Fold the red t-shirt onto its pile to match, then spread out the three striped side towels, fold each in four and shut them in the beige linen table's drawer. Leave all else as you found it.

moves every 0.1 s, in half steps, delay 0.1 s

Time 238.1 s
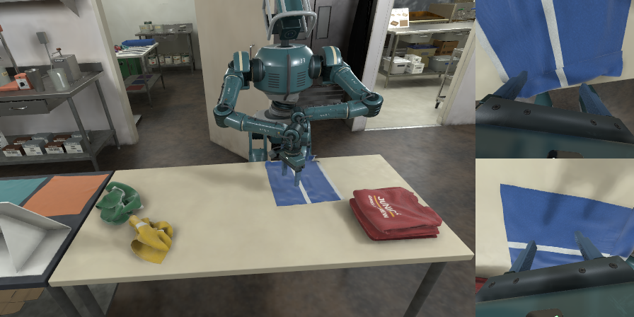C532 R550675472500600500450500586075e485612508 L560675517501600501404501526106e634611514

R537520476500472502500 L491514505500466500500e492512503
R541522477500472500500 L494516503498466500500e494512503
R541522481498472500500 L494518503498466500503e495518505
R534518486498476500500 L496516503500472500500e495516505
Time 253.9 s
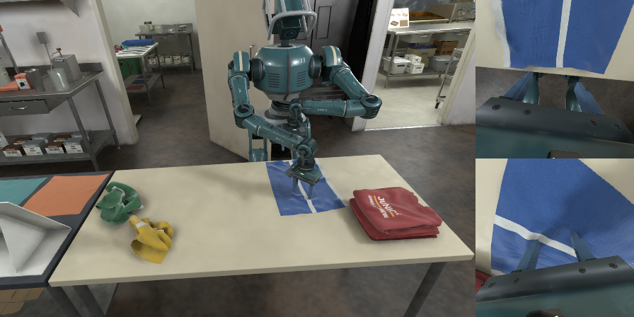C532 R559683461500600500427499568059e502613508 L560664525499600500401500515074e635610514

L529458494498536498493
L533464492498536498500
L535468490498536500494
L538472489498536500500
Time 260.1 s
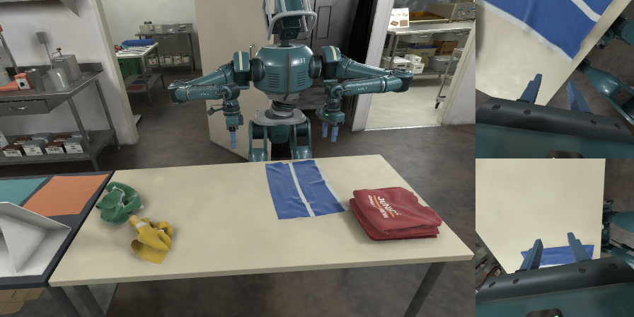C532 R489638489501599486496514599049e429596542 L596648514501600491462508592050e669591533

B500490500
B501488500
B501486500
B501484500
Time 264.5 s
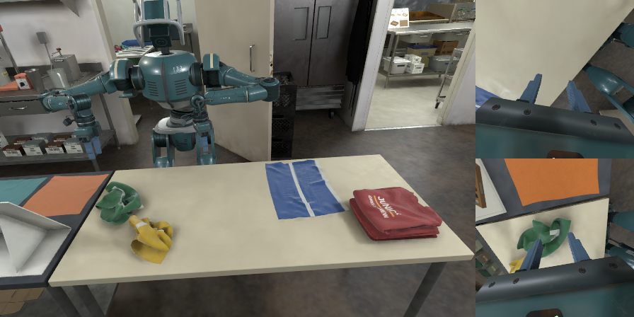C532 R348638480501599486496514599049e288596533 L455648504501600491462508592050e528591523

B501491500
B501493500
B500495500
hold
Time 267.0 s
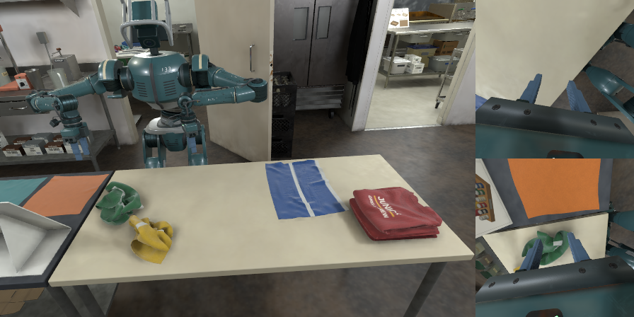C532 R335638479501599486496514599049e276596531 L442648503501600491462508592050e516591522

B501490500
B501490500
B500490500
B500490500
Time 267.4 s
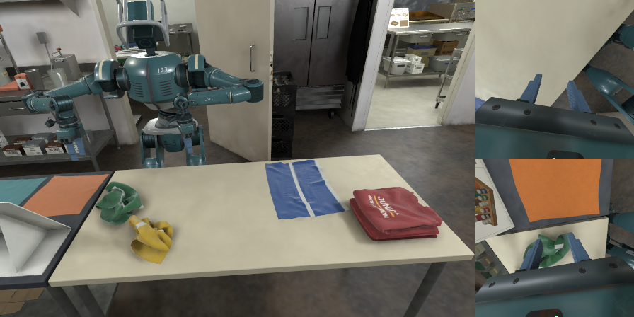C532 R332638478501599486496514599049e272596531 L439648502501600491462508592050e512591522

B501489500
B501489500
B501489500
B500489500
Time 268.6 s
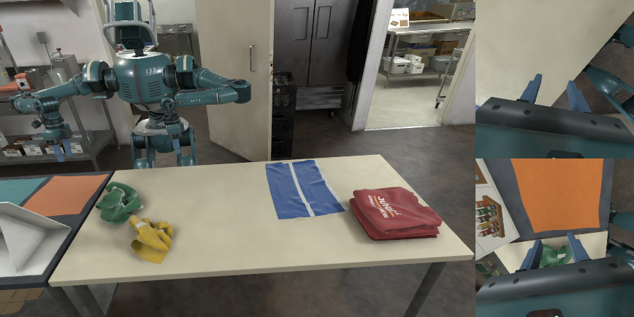C532 R318638477501599486496514599049e259596530 L425648502501600491462508592050e499591521

B501493500
B500494500
B500495500
B500496500
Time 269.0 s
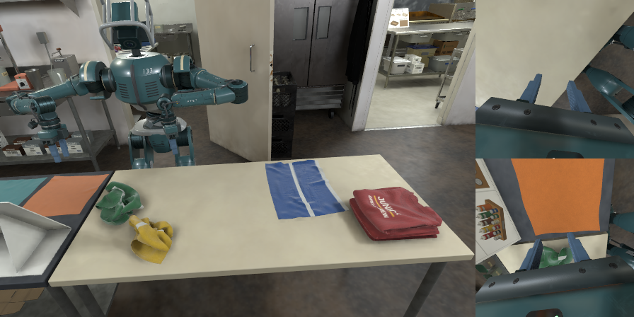C532 R316638477501599486496514599049e256596530 L423648501501600491462508592050e496591521

B500497500
B500498500
B500498500
hold
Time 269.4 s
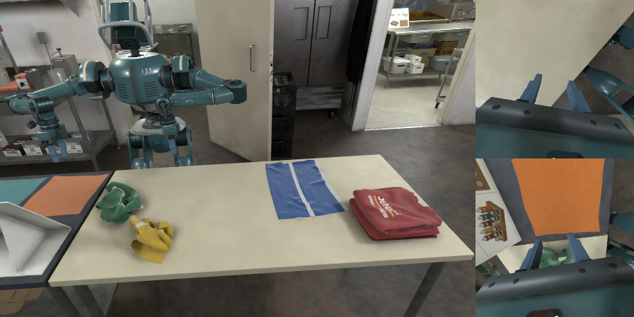C532 R315638477501599486496514599049e255596529 L422648501501600491462508592050e495591521

hold
hold
hold
hold
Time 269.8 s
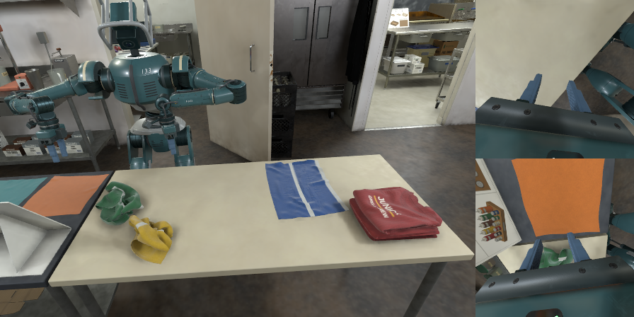C532 R315638477501599486496514599049e255596529 L422648501501600491462508592050e495591521

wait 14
R504500499500508498500 L500498500
R509500495500516498500 L500498498500502500500
R515500492502526496500 L500496498500504500500
R519500490502532496500 L500494498500506500500
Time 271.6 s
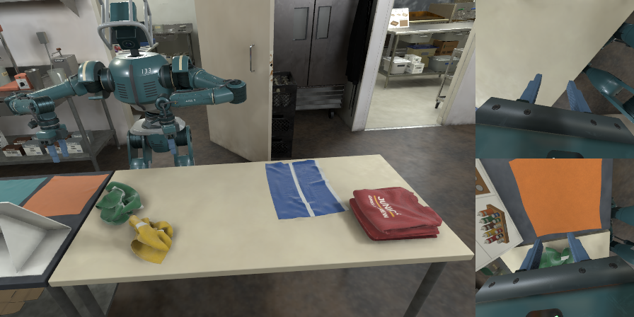C532 R317638476501599487511513599049e256596527 L422647501500600491464508593050e495591521

R521500491502536496500 L500494498500506500500
R521502491503536494500 L500494496500506500500
R522502489503536494500 L500494496500506500500
R522502489500536496497 L500494498
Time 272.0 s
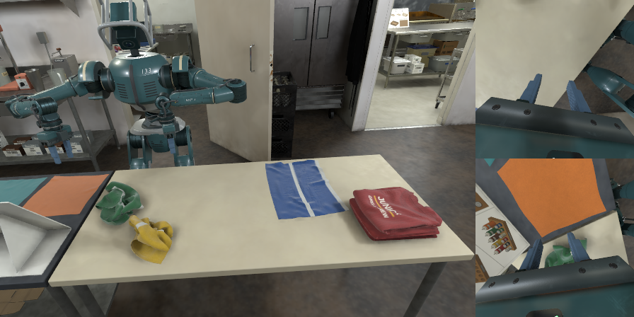C532 R321638474501599488534511594049e260598522 L422646500500600491468508594050e495590521

R520500488500536496500 L500496498500504498500
R521500491502536496500 L500496496500506498500
R522502489502536496500 L500496496500506500500
R522502489502536496500 L502494496500504500500
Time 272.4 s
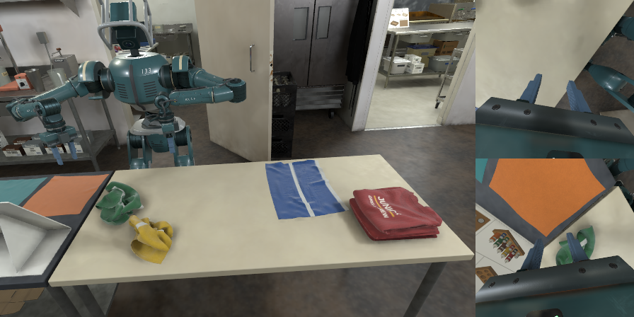C532 R326639471500599489558509581046e264600518 L422645500500600491471508595050e495590521

R521502491502536496500 L502494498500504500500
R522502489500536496500 L500496498500504500500
R522504489500536496500 L500496496500504500500
R522502489502536496500 L500496496500504500500
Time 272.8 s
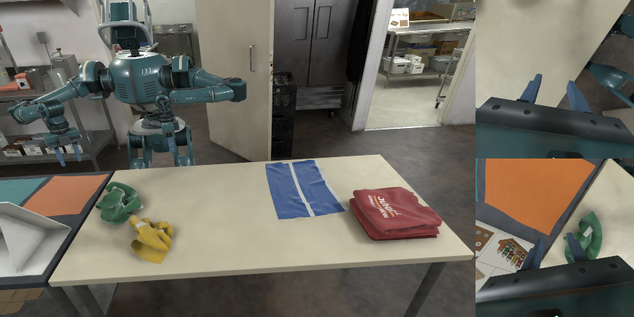C532 R331639469500600491580506560046e269602514 L422644499500600491475508596050e495589521

R522502489502536496500e518500482 L500496496500504500500
R522502489502536496500 L500496496500504500500
R524504489502536496500 L500496496500504500500
R524502489500536496500 L502496496500504498500
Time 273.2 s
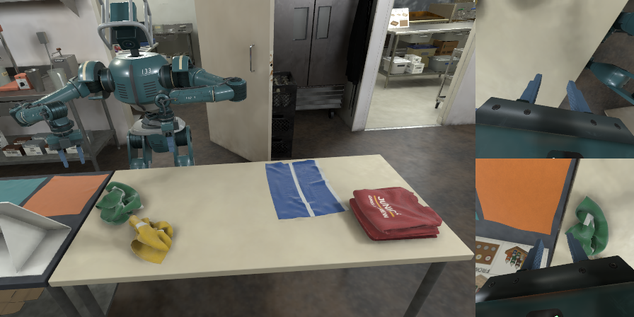C532 R335640466500600492592503539046e273602509 L422643498500600491477508597050e495589521

R522502489500536496500 L502496496500504498500
R522504489502536496500 L500496496500504500500
R524504487502536498500 L500496496
R524504487502536498500 L502496496500502500500
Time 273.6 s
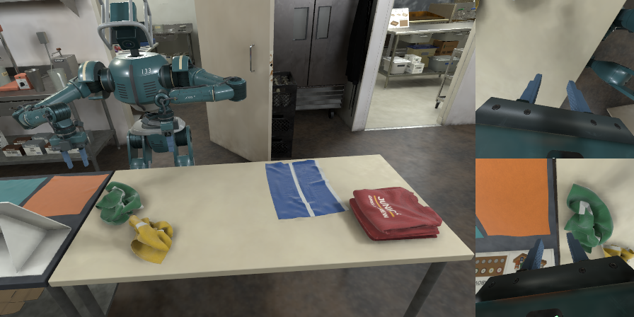C532 R340640464500600494599501513046e278604506 L423642498500600491480508598050e495588521

R524504487502536498500 L504498497
R524506487502536496500e520490484 L504498497500502500500
R526506487502534496500e518482484 L504496497500502500500
R526506487502536498500e522490485 L505496495500502500500
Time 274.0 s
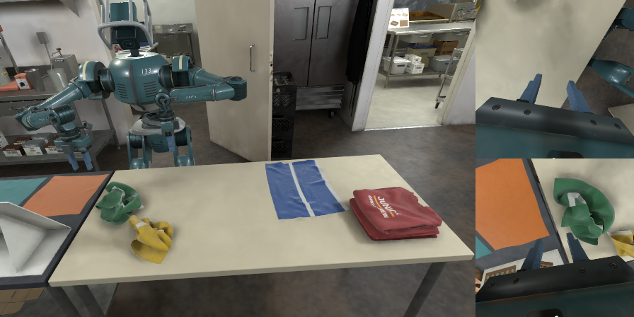C532 R346642461500600496599499483046e283602503 L424642497500600491481509598050e495588521

R526508487502536498500 L507498495500502500500
R526508485502536498500 L508498497500502500500
R526508485502536498500 L508496497500502500500
R526508487502536498500 L507496495
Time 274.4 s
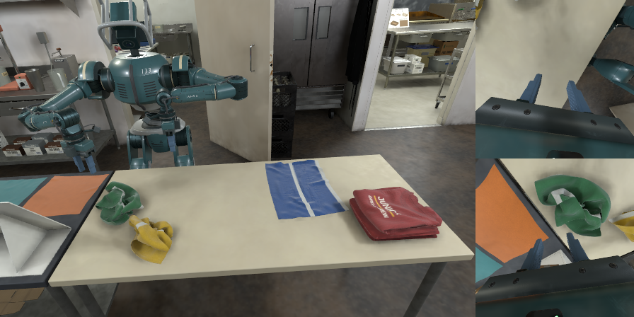C532 R352644458500600498590499457046e289603500 L425641496500600491483508598050e496588523

R526510487502536498500 L507498495500502500500
R524512487500536500500 L509498495500502500500
R524512487500536500500 L511498495500502500500
R524512489502536498500 L511498495500502500500
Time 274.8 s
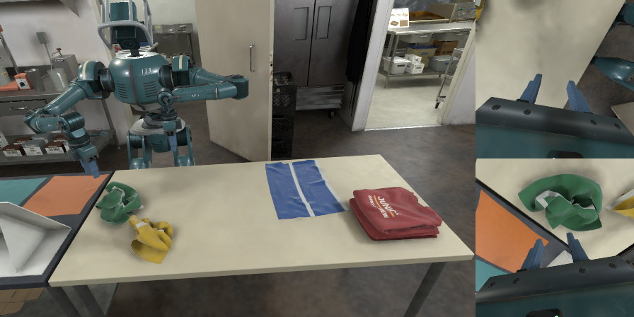C532 R356646455500600499577499436046e295605497 L427641495500600491484508598050e498587524

R522512489502536498500 L511498495500504500500
R520512488500536500500 L509498495
R520514488500536500500 L509500495500502498500
R520516488500536500500 L511500493500504498500
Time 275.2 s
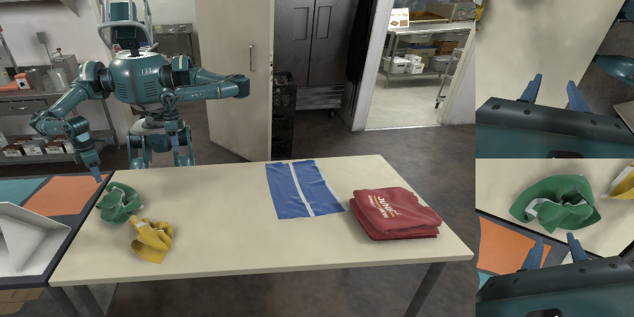C532 R361649453500600500557500418046e301607496 L429640494500600492486508599050e499587525

R519518490500536500500e519504496 L513500494500504500500
R517520492500536498500 L513500494500504500500
R515524492500536498500 L513500494500506500500
R513530492500536500500 L513500494500506500500
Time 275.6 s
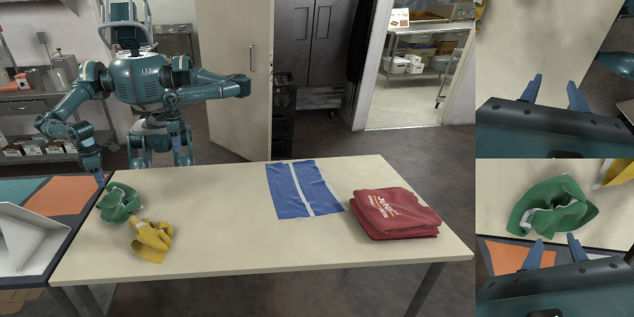C532 R365653451500600501533500406046e305609496 L432640492500600492490508599050e500587527

R513534492498536500500 L515500494500508500500
R513534492498534500500 L515500494500508498500
R509530495500528500500 L513500496500506498500
R506522497500520500500 L509500495500504500500
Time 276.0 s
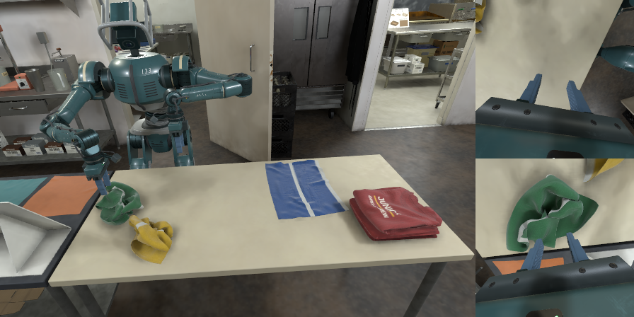C532 R367660450500600500509500400046e309613496 L435640491501600492495508600050e501587529

R504510497500512500500
R502504498 L502500500
R500500500
hold
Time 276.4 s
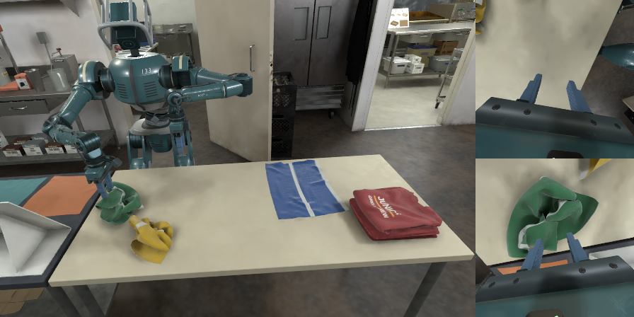C532 R368662449500600500503500400046e310613496 L435640491500600492496508600050e502587530

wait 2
R500508500500504500497
R500516498498512500500
R500524498498518498500
R500528498500520498500
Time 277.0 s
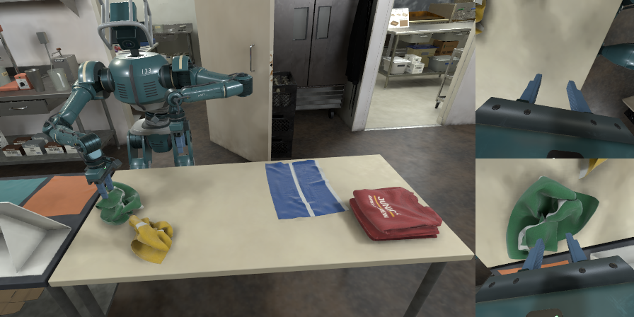C532 R368665449500600500496500400043e310615497 L435640491500600492496508600050e502587530

R500532498500518500500
R502534498500516500500
R500534500500512500500
R500534500500506500500e501508504
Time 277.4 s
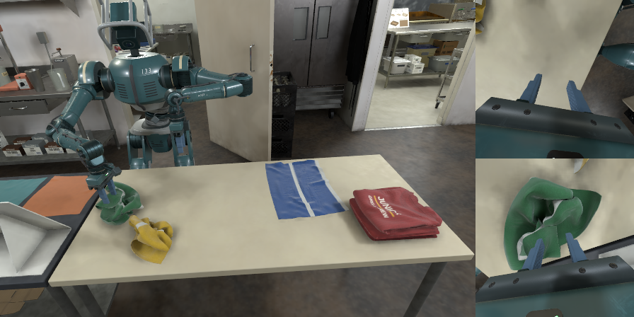C532 R368671449500600500485500401043e311619498 L435640491500600492496508600050e502587530

R500534502500504500500
R500530502
R500526502500502500500
R500520502
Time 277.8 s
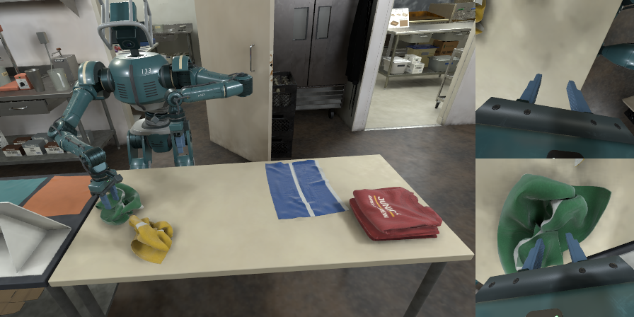C532 R368678449500600500482500402043e312620499 L435640491500600492496508600050e502587530

hold
R500502500
hold
hold
hold
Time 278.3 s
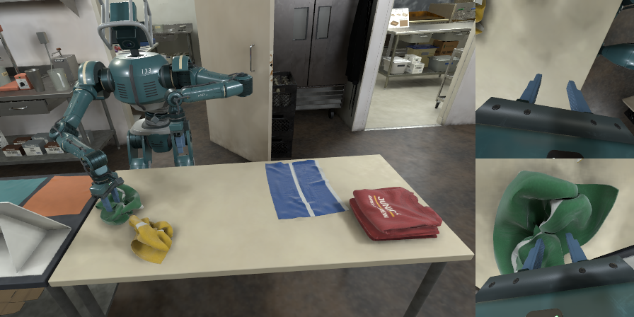C532 R368680449500600500481500402043e312621500 L435640491500600492496508600050e502587530

hold
R500500500500500500488
hold
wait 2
R500500500500500500490
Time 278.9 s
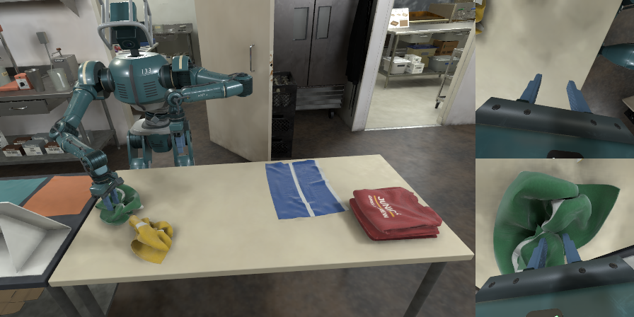C532 R368680449500600500481500402031e312621500 L435640491500600492496508600050e502587530

hold
R500500500500500500497
hold
R500500500500500500490
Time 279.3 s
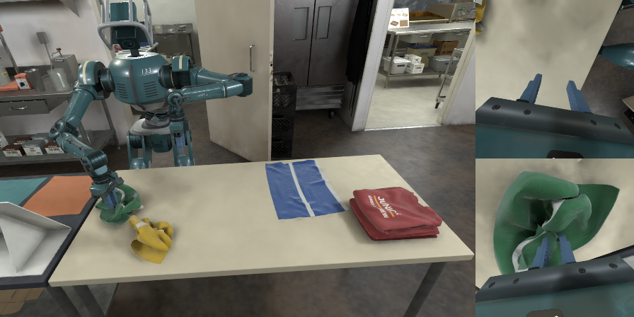C532 R368679449500600500481500402020e312621500 L435640491500600492496508600050e502587530

hold
hold
hold
R500500498500500500495
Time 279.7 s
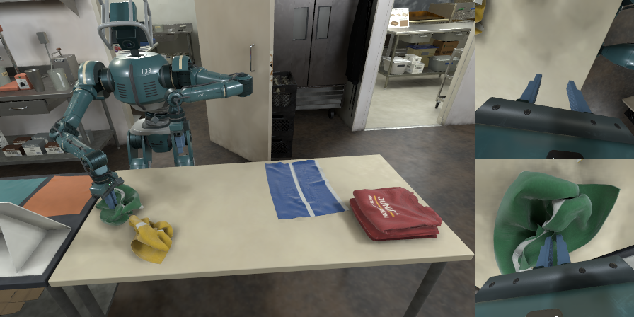C532 R368679449500600500481500402009e312621500 L435640491500600492496508600050e502587530

R500500498500500500495
hold
hold
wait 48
R500488504500496500500 L495502493498502500500
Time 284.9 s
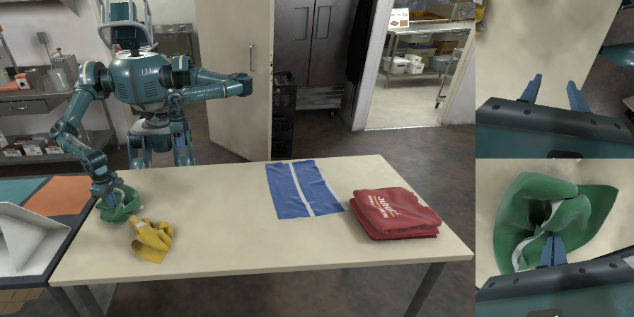C532 R368679449500600500482500402002e312621499 L435640491500600491496509600050e502587530

R497472508500488500500 L488506486498504500500
R493452509500480502500 L480512479498504498500
R490442513500474502500 L477514475498506498500
R492446517500468500500 L475510473496506500500
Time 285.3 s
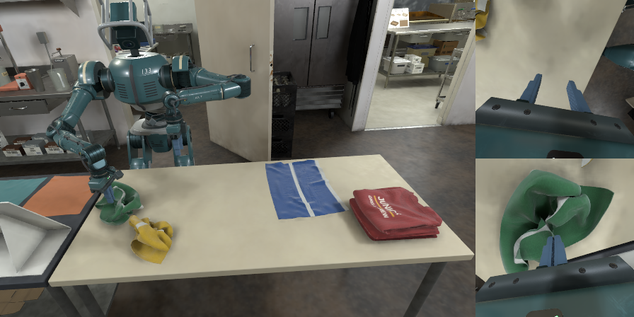C532 R366669452500600499498499400002e308618499 L431643486501600490500510600050e498588525

R490458519500464500500 L477506473496506501500
R487466521500464500500e474480497 L479506475496504501500
R486470518500464500500 L481506477496504500497
R488472519502464500500 L482504480498504500497
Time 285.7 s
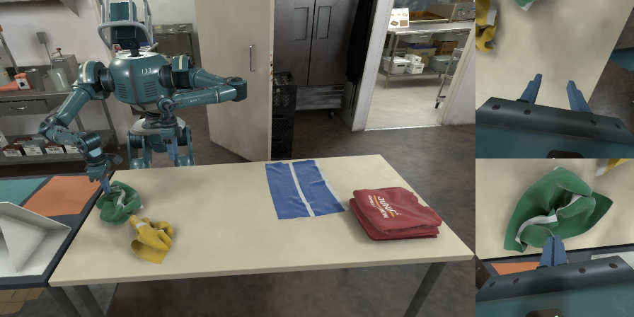C532 R364662455500600499522499402002e302614498 L427644481500599487503513599048e495589520

R488476519502464502500 L484504482498504502500
R488478517500464502500 L486504480498504504500
R486480516500464500500 L486502482496504501500
R486482518502464500500 L486502482496504501500
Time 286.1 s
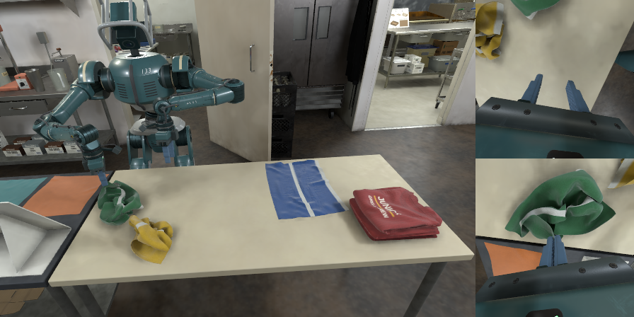C532 R361657459500600499550499413002e298612499 L424644477499599485506515599047e492590518

R486482518502464500500 L486502482498504502500e493496491
R488484517500464500500 L488502482498504502500e493492491
R488486515500464500500 L488502482498504502500e491498491
R488488517500464500500 L486502482498504502500
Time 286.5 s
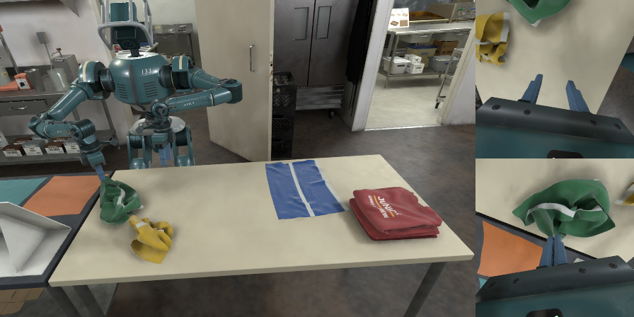C532 R358653463500600499571499430002e294610500 L421645473497599484509516598047e490589515

R488488517500464500500 L486502482496502501497
R488490515500464502500 L486502482496502501500
R488490515502464502500 L486502482498504502500
R490490515502464500500 L484502480498504502500
